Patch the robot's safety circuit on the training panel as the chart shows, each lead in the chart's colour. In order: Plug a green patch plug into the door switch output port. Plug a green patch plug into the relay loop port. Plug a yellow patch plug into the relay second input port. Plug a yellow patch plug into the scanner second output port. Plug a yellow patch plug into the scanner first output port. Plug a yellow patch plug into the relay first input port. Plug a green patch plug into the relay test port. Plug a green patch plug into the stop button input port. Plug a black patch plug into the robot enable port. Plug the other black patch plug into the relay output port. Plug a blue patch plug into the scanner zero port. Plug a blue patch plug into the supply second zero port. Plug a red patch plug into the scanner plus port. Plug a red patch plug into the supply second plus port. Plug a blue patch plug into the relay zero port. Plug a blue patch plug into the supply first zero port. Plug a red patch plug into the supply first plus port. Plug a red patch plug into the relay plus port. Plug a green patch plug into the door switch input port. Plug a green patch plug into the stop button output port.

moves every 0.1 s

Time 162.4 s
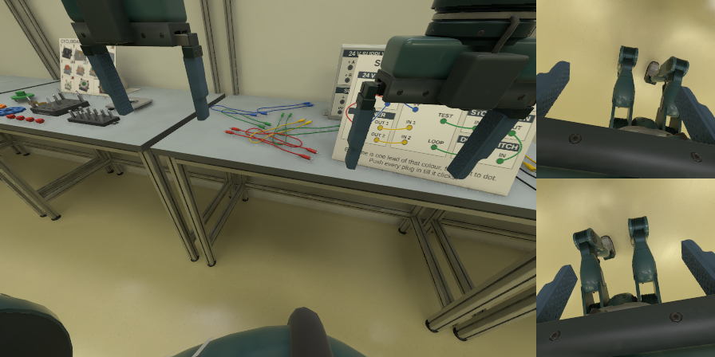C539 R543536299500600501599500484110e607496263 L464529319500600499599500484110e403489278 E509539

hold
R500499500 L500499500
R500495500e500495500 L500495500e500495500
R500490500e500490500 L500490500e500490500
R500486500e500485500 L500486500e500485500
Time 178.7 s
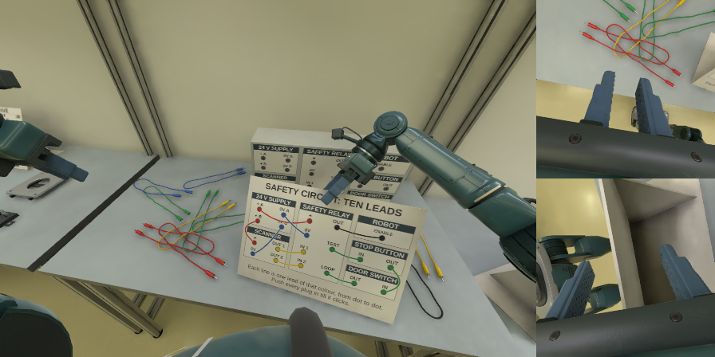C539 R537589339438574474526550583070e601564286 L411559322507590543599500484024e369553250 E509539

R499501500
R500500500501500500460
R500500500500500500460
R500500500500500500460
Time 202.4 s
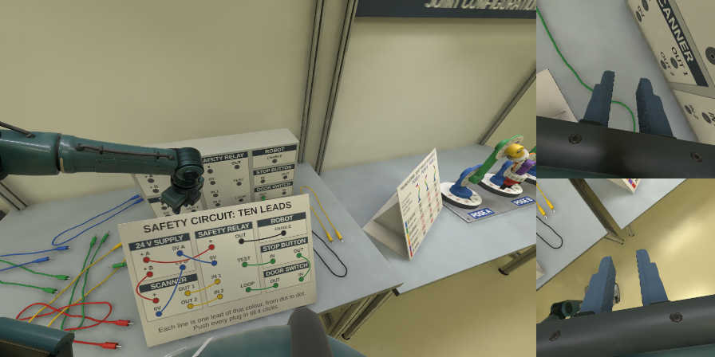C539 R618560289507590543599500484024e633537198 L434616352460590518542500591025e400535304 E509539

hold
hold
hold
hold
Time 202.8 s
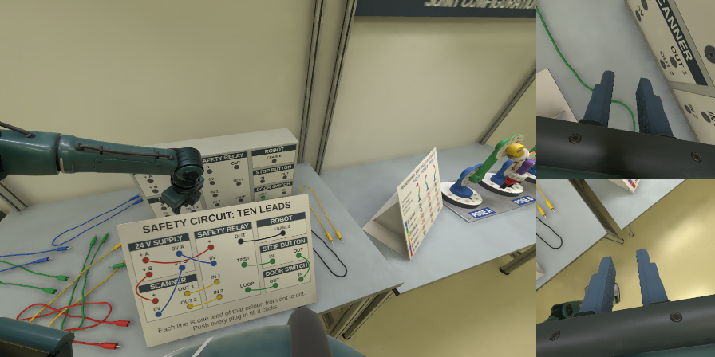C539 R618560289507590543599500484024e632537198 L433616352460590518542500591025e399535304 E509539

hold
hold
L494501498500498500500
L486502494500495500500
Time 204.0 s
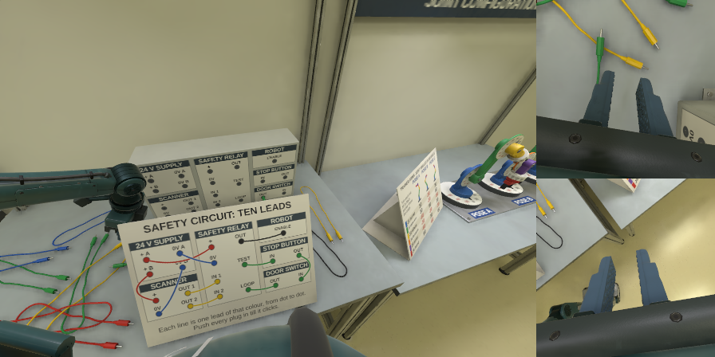C539 R618560289507590543599500484024e632537198 L396625333457590495488500599025e379541282 E509539

L489521477499492505500
Re500499500 L497521483499496504500e500511500
L500517491500499503500e502510503
L500512497e502505503
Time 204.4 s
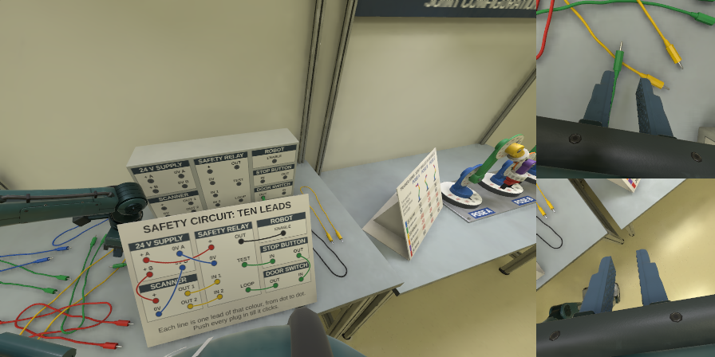C539 R618560289507590543599500484024e632537198 L394632326453588492483500599025e379545281 E509539

L501506500500500500500e502503503
hold
hold
hold
L497504499500500500496
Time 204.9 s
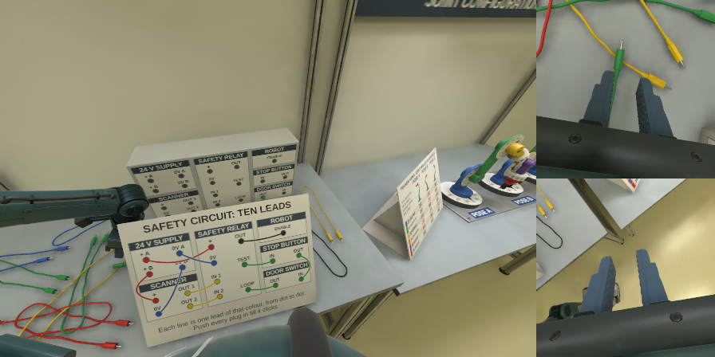C539 R618560289507590543599500484024e632537198 L394633327453588492483500598025e379546282 E509539

L494509497500499500500
L489517494500498500500
L487522493
L487524493500498500500
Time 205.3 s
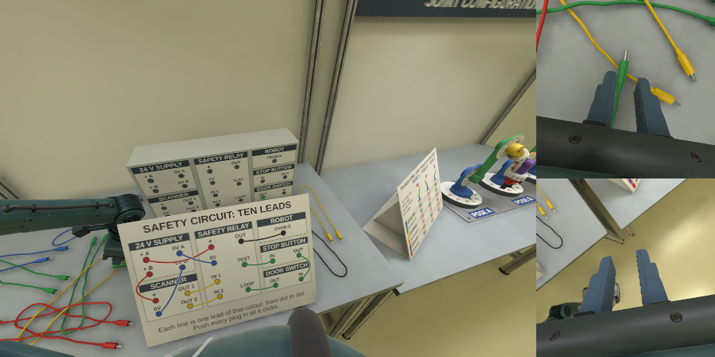C539 R618560289507590543599500484024e632537198 L389641324453588490480500598021e379547281 E509539

L489522494e500511498
L494518497e501509500
L497514498
L500509500
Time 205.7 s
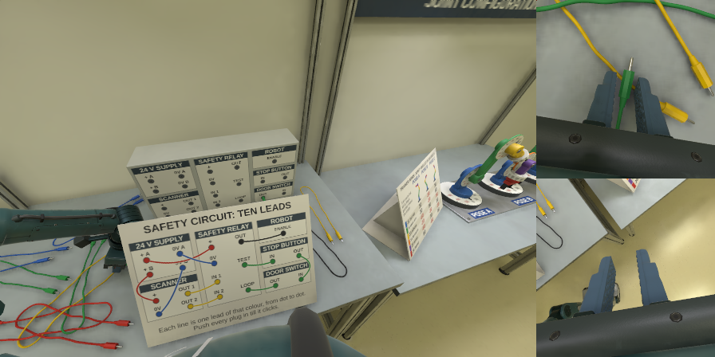C539 R618560289507590543599500484024e632537198 L387649322453588490479500598021e380551282 E509539

L500505500
hold
L500503500500500499500
L500503500500500499480
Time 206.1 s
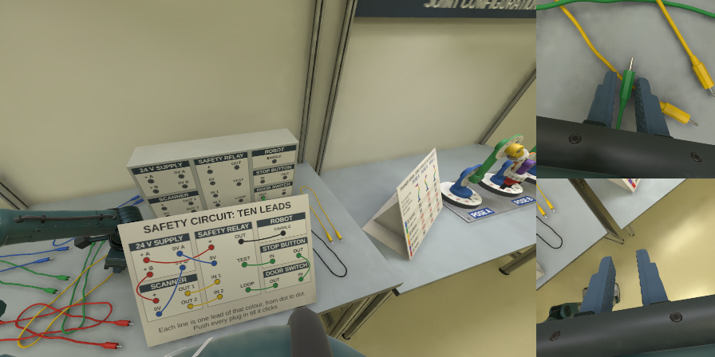C539 R618561289507590543599500484024e632537198 L387649323453588490479500598020e380551282 E509539

hold
hold
hold
hold
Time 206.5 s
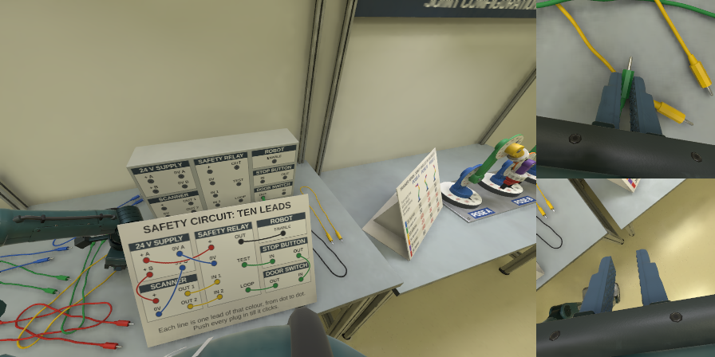C539 R618561289507590543599500484024e632537198 L387649323453588491479499598011e380551282 E509539

hold
L501499498
L501494498
L501485503499499498500
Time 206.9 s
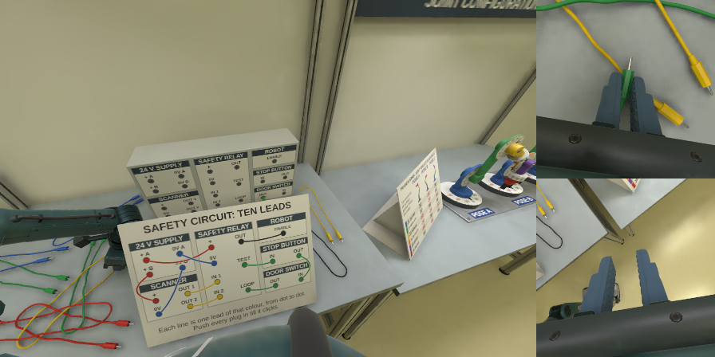C539 R618560289507590543599500484024e632537197 L387647323454588490479500598011e379551281 E509539

L503477511500497497500
L507476523501496495500
L510479533502495494500
L516485538501497499500
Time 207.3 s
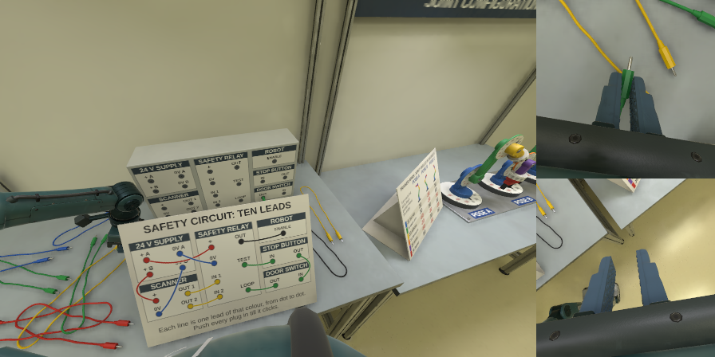C539 R618560289507590543599500484024e632537198 L390638334460591489473500596011e380549282 E509539

L521490538499500506500e527500538
L526494532497507514500e535501543
L530495525497513518500
L537495521498519515500
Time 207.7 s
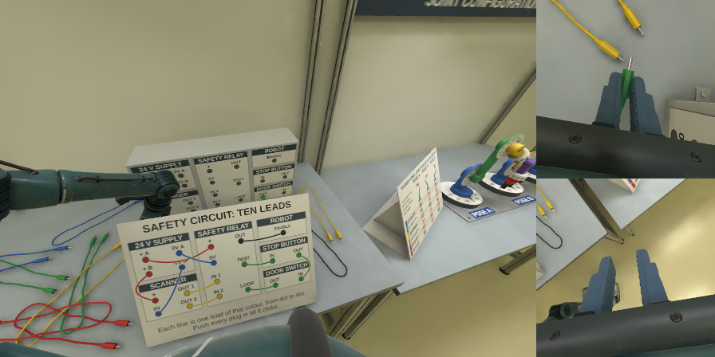C539 R618560289507590543599500484024e632537198 L402635347442581492486500599011e393549299 E509539

L544495521499524510500
L551495522500528503500
L556495523500531497500e520494514
L558494523499532494500e518492512
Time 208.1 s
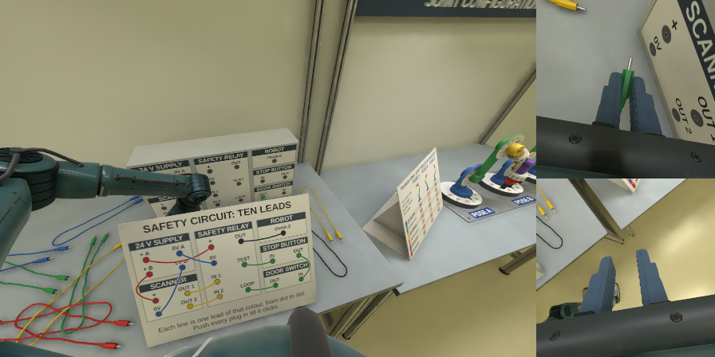C539 R618560289507590543599500484024e632537198 L425633356442580517529500596011e404550308 E509539

L558494522498532494500e518494511
L559495521497533495500e519494511
L560495521497533495500
L560494520496532496500
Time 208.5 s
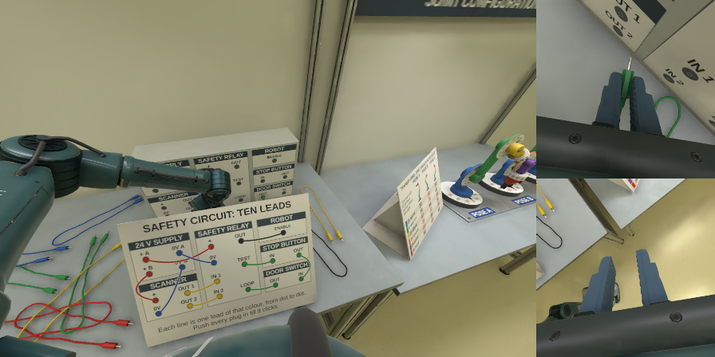C539 R618560289507590543599500484024e632537198 L450630365462585537570500571011e413547312 E509539

L559494519496531496500
L555497518495530497500e523498509
L549501516496527497500e522500508
L537508513497521498500e519505506
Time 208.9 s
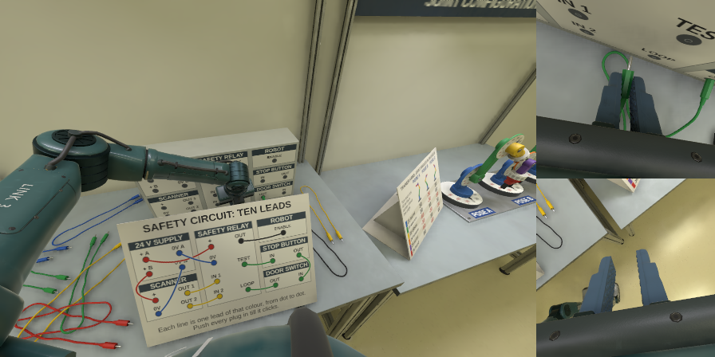C539 R618560289507590543599500484024e632537198 L473630373483589543593500537011e422546316 E509539

L524516509498514499500e516509504
L512520505499507499500
L503522502
L499518501
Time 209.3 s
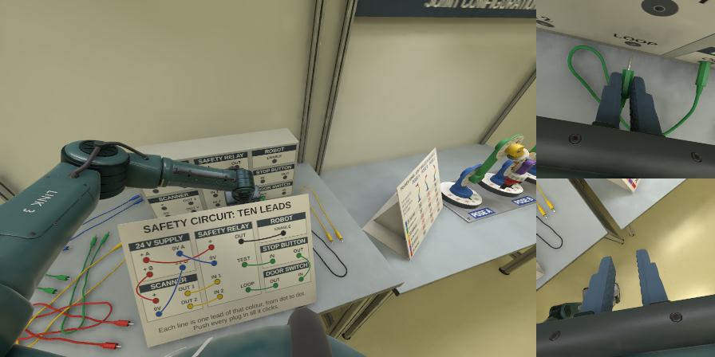C539 R618560289507590543599500484024e632537198 L477639375488590543596500528011e428551317 E509539

L499510501
L500504501
hold
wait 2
L500500501
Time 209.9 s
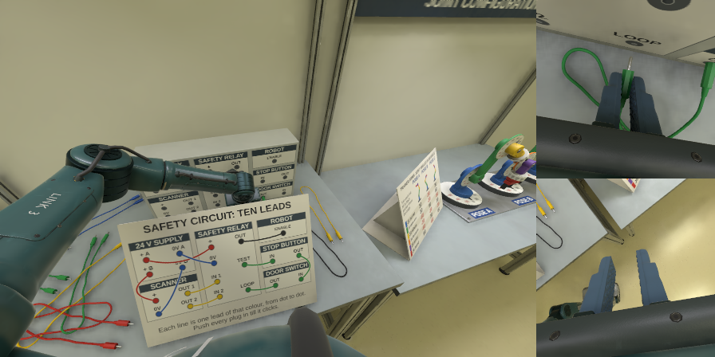C539 R618560289507590543599500484024e632537198 L477641375488589543596500528011e428553317 E509539

L499500503499500500500
L499500505
L498500506
L499501505
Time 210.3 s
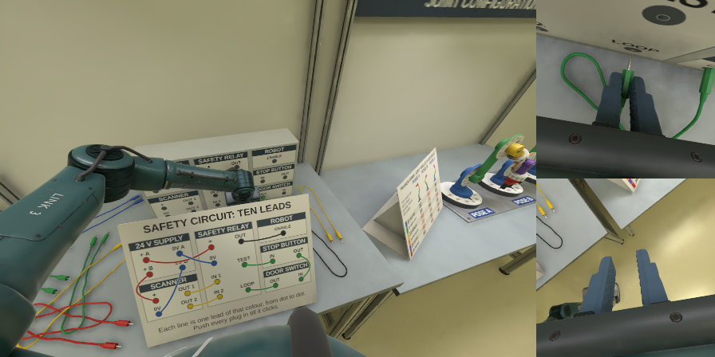C539 R618560289507590543599500484024e632537198 L477641377488590542596500528011e429553317 E509539

L499500505
L498500506
L498500506
L498500506
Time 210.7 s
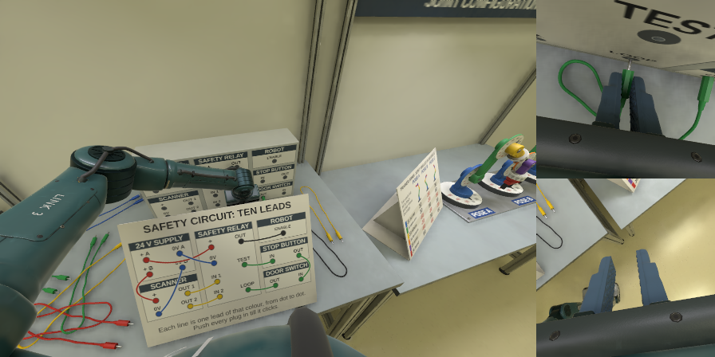C539 R618560289507590543599500484024e632537198 L476641379488590542596500528011e430554318 E509539

L498500507500500500500
L497500508
L497500508
L497499509
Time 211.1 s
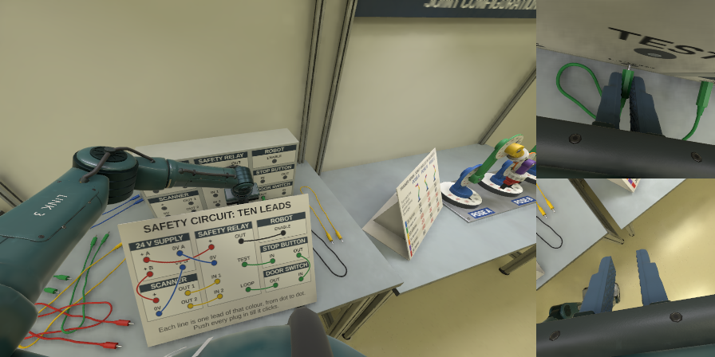C539 R618560289507590543599500484024e632537198 L476641381488590541596500528011e430554318 E509539

L497499510
L496499512
L496499513
L497499511
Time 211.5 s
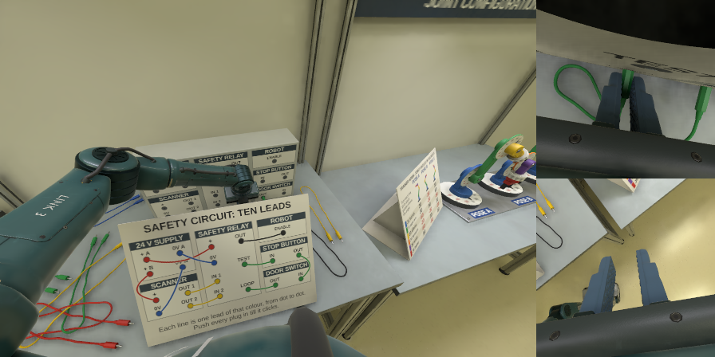C539 R618560289507590543599500484024e632537198 L475641382488591540596500528011e431555318 E509539

hold
hold
L498499506
L499500501502500500511
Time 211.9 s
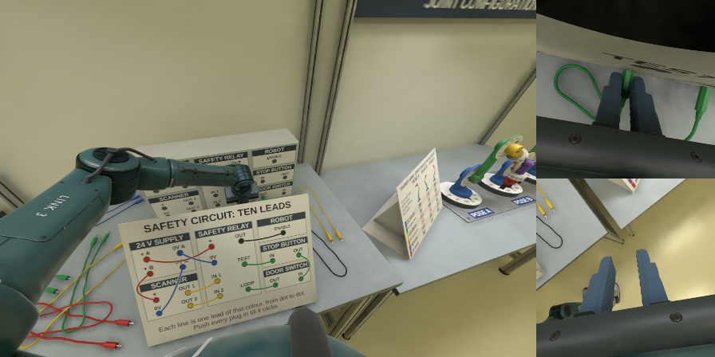C539 R618560289507590543599500484024e632537198 L475641382488591540596500528011e431555318 E509539

L500499500502500500500
hold
hold
hold
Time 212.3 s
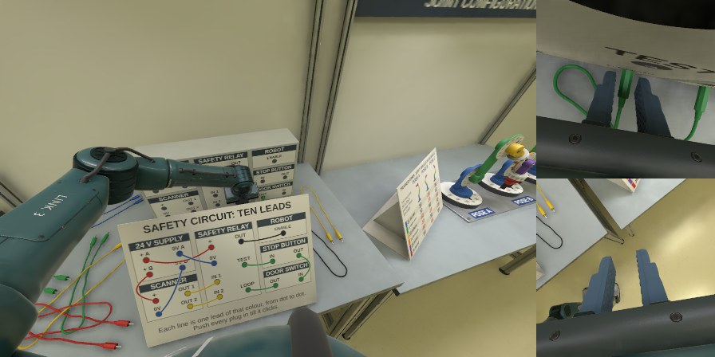C539 R618560289507590543599500484024e632537198 L475640382488590542596500528022e430555318 E509539

hold
L500496499e500494501
L500490496
L501480492500501500500
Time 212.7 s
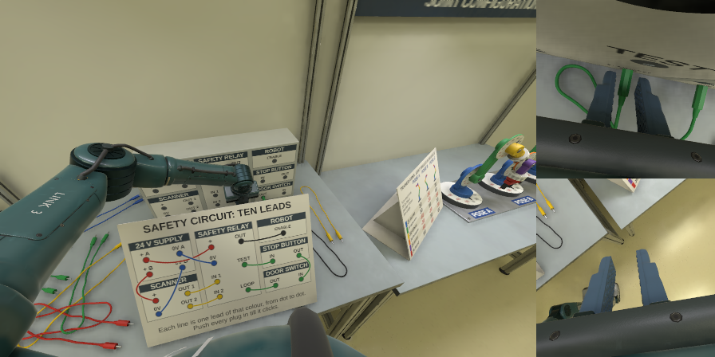C539 R618560289507590543599500484024e632537198 L476638381488590542596500528022e430552318 E509539

L499470489499502500503
L493461486497506500500
Re500500501 L485455483495511499500e465470489
L476451481493517499500e457470483
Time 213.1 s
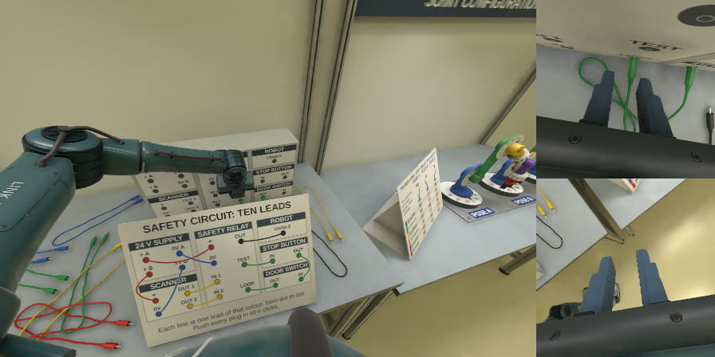C539 R618560289507590543599500484024e632537198 L473622375493591540598500519025e419542315 E509539

L468450480491521500500e453471476
L464450480491523500500
L463450478491522500500
L461454475493518501500
